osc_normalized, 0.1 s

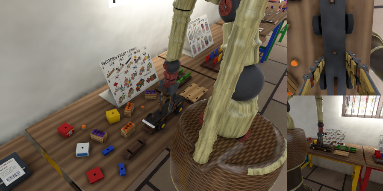R 423 -64 84, 0 0 -100, -96 -28 0, 55. Base. Camera -237 570 871, 64 -46 -62, -55 -83 4

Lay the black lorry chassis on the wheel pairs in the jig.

[0.000, -0.002, -0.014, 0.000, 0.000, 0.000, 0.31, 0.000, 0.000, 0.000]
